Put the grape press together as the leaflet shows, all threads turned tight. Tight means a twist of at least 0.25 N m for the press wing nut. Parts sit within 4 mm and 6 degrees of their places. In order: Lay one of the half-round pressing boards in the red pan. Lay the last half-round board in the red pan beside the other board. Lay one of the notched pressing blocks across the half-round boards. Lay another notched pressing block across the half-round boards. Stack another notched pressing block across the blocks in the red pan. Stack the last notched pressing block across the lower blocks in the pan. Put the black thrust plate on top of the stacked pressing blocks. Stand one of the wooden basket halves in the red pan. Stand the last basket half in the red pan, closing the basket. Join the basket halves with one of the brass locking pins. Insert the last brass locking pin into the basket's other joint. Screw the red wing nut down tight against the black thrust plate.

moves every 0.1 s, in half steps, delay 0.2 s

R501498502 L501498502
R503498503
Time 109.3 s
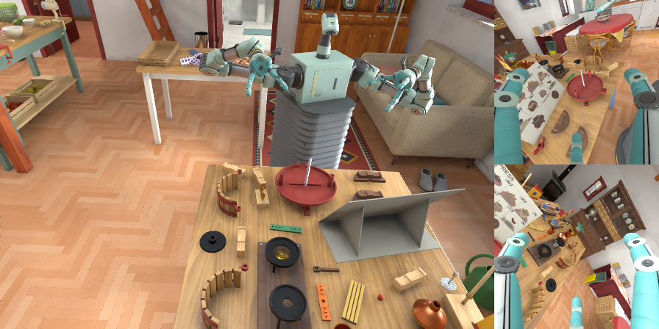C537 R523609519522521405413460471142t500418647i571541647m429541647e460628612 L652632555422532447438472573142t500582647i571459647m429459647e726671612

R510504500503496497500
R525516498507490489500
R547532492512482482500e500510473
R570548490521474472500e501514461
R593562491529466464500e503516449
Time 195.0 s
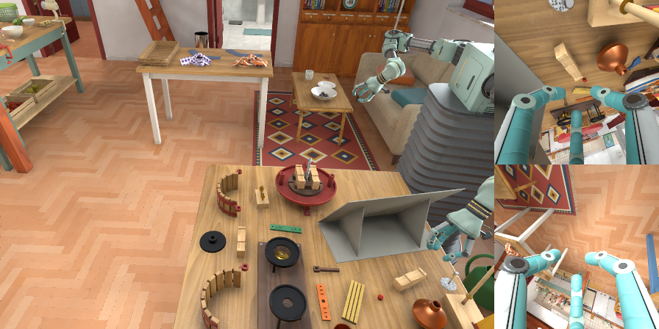C537 R659679648456580541442509419040t500466646i520511647m477514646e702615690 L657695400451584477543500410038t500530646i522487645m478487645e731590428

L504574501t500505502
L501542502
L503520503i502499501
hold
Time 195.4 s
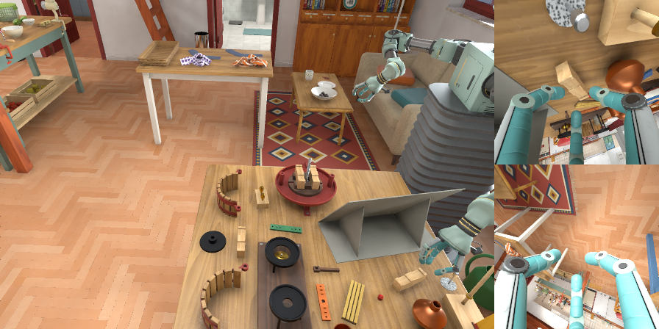C537 R659679648456580541442509419040t500466646i520511647m477514646e702615690 L657711399451584477543500410042t500530646i525485646m476485646e730606426

hold
hold
hold
Lt500515500i493504500m506504501
hold
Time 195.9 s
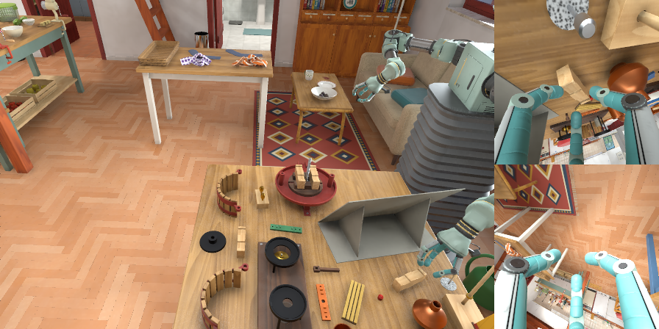C537 R659679648456580541442509419040t500466646i520511647m477514646e702615690 L657713399451584476543500410044t500530646i526485647m475485646e730609426

Li493504500m507504500
hold
hold
L503496503m501501500
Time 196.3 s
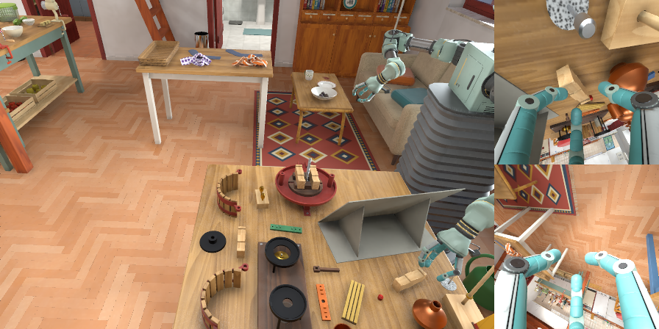C537 R659679648456580541442509419040t500466646i520511647m477514646e702615690 L657713399451584476543500410044t500545646i520489647m481488647e730609426

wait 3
L496482507500502500500
L487470513
L475474521500504500500
L467488527500506500500
L470506524
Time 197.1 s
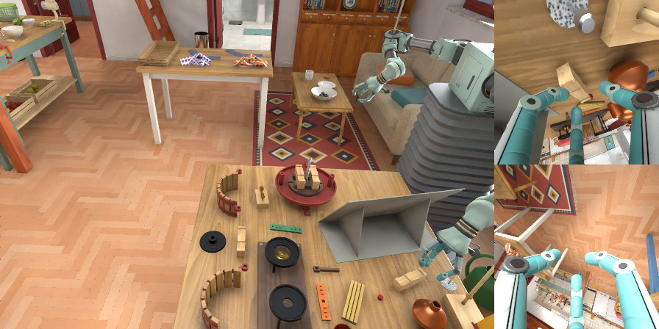C537 R659679648456580541442509419040t500466646i520511647m477514646e702615690 L656711400451584477543500410042t500545646i518489647m482490647e730608426

L477518517
L489516510
hold
hold
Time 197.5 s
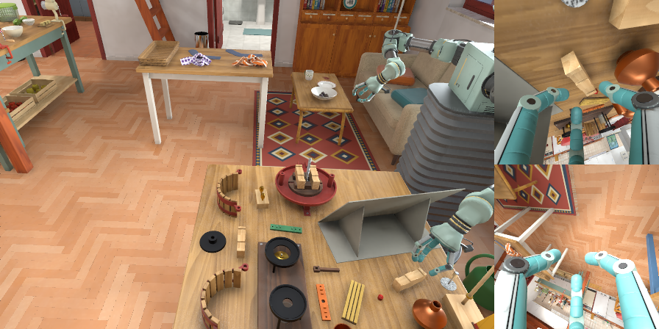C537 R659679648456580541442509419040t500466646i520511647m477514646e702615690 L651711403450584478540500409042t500545646i518489647m482490647e729610426

hold
L500514502
L496532499
L497550497
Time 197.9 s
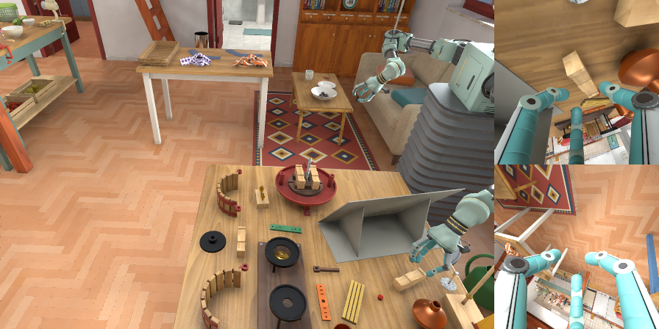C537 R659679648456580541442509419040t500466646i520511647m477514646e702615690 L651712404450584478540500408042t500545646i518489647m482490647e728612426

L497556495
L499550494
L503540495
L505524497
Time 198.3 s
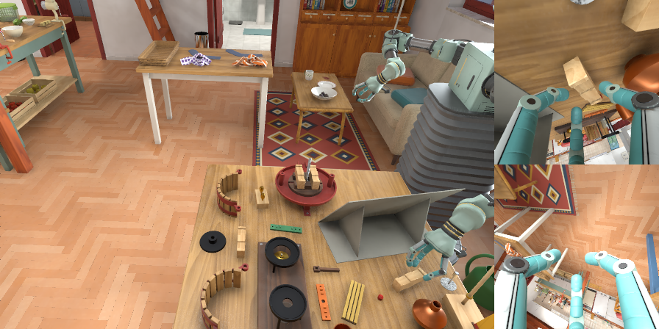C537 R659679648456580541442509419040t500466646i520511647m477514646e702615690 L650719403450584478540500408042t500545646i518489647m482490647e727618427

hold
hold
hold
hold
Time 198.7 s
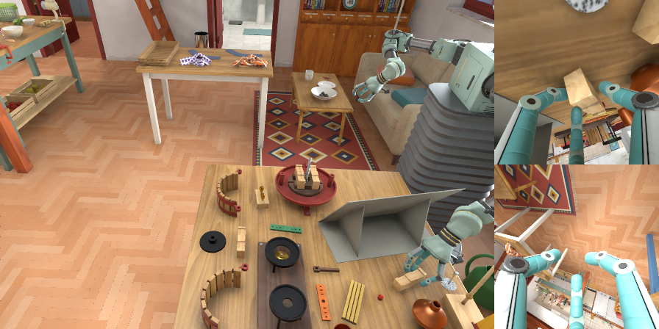C537 R659679648456580541442509419040t500466646i520511647m477514646e702615690 L650724402450584478540500408042t500545646i518489647m482490647e726624428

Lt500488501i493504500m506504500
Lt500493504
Lt500493503
Lt500492502
Lt500488500
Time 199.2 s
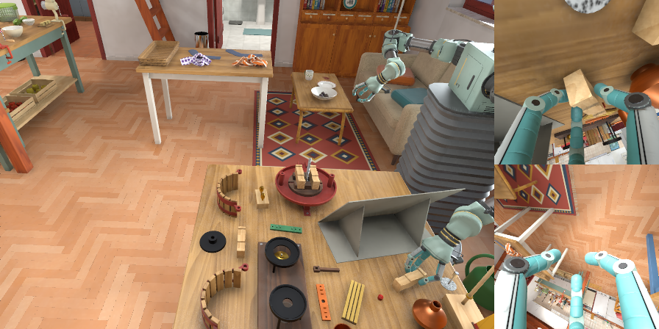C537 R659679648456580541442509419040t500466646i520511647m477514646e702615690 L650725402450584478540500408030t500538649i513492647m486492647e726624428

Lt500487500
Lt500486499m501501499
Lt500485498i500504499m502504499
Lt500484497i500507498m503507498
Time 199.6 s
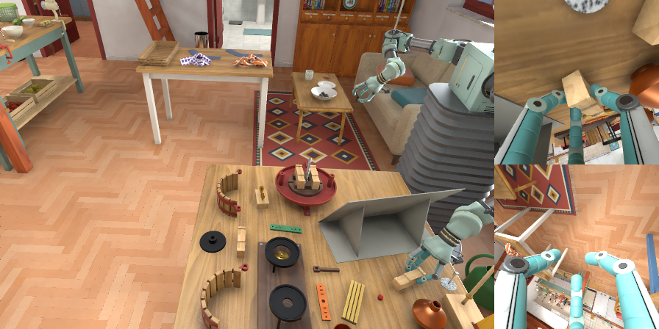C537 R659679648456580541442509419040t500466646i520511647m477514646e702615690 L650724402450584478540500408025t500531651i512491647m488491647e726624428

Li500511496m503511496
Li498513495m504514495
Li497514495m505515494
hold
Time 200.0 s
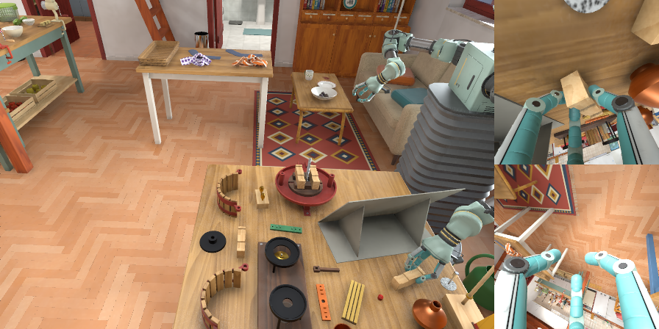C537 R659679648456580541442509419040t500466646i520511647m477514646e702615690 L650724402450584478540500409024t500529652i512490647m488490647e726624428

hold
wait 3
Le489496502
hold
hold
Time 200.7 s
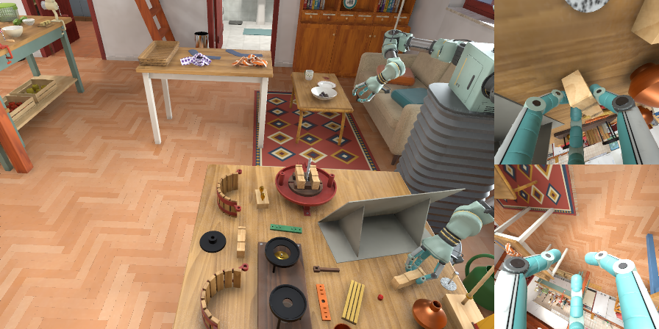C537 R659679648456580541442509419040t500466646i520511647m477514646e702615690 L650724402450584478540500409023t500530653i512492646m488492646e726624428

hold
L504476501
L504450501
L504412501
